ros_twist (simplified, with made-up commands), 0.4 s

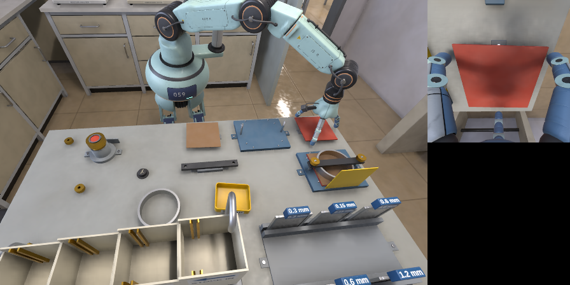R 444 499 841, 0 3 -100, -79 61 2, 142, tips 0 -91 141, 80 46 140, -79 46 141. Base. Camera 929 -84 1457, -62 18 -76, 24 97 4

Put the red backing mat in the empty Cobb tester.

twist: {linear: {x: 0.000, y: 0.011, z: -0.005}, angular: {x: 0.00, y: 0.00, z: -0.07}}
gripper: {position: 0.142}
thumb: {thumb_x: 0.000, thumb_y: 0.014, thumb_z: 0.007}
index: {index_x: -0.012, index_y: -0.007, index_z: 0.010}
middle: {middle_x: 0.013, middle_y: -0.008, middle_z: 0.010}
cmd_vel: {linear: {x: 0.000, y: 0.000}, angular: {z: 0.000}}
